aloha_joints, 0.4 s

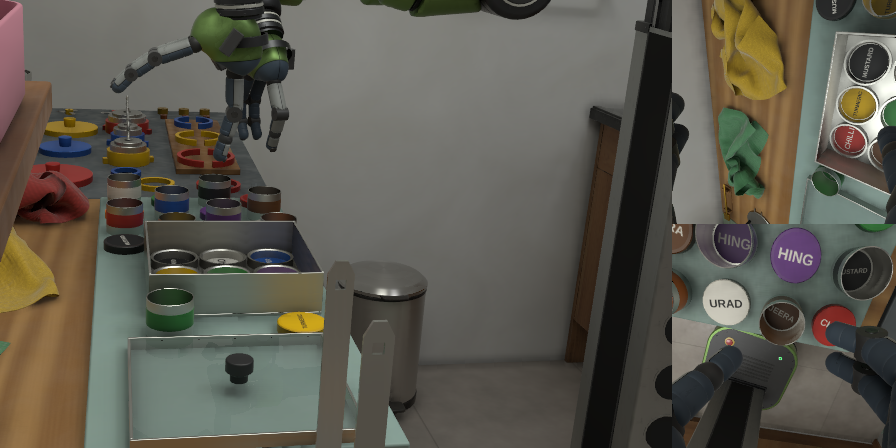R joints -19 24 63 39 -92 82, 554 16 145, 2 -1 -100, 45 -89 1, 57, tips 0 -38 145, 12 36 147, -12 36 147. L joints 7 22 80 0 -108 0, 662 286 222, 56 6 -83, -82 -10 -56, 126, tips 0 75 145, 12 -74 147, -12 -74 147. Torso joints 826. Base. Camera 553 1446 457, -8 -95 -30, -100 7 7
[0.114, 0.379, 1.403, 0.005, -1.884, 0.000, 1.00, 0.000, 0.075, 0.145, 0.012, -0.074, 0.147, -0.012, -0.074, 0.147, -0.337, 0.423, 1.108, 0.678, -1.612, 1.433, 0.45, 0.000, -0.038, 0.145, 0.012, 0.036, 0.147, -0.012, 0.036, 0.147, 0.826, 0.000, 0.000, 0.000]

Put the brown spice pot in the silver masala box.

[0.113, 0.379, 1.403, 0.004, -1.884, 0.001, 1.00, 0.000, 0.075, 0.145, 0.012, -0.074, 0.147, -0.012, -0.074, 0.147, -0.338, 0.394, 1.141, 0.697, -1.602, 1.470, 0.45, 0.000, -0.038, 0.145, 0.012, 0.036, 0.147, -0.012, 0.036, 0.147, 0.826, 0.000, 0.000, 0.000]
